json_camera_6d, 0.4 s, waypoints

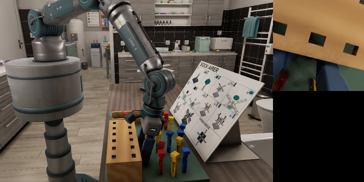R 14 203 635, -22 91 34, -10 -37 93, 43. Base. Camera 413, -1 -95 -31
{"arm": {"position": [0.014, 0.203, 0.635], "rotation": [-0.969, -0.172, -0.175, -0.103, -0.366, 0.925], "gripper": 0.043}, "base": [0.000, 0.000, 0.000]}

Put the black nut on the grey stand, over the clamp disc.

{"arm": {"position": [0.014, 0.202, 0.635], "rotation": [-0.969, -0.175, -0.174, -0.102, -0.358, 0.928], "gripper": 0.030}, "base": [0.000, 0.000, 0.000]}
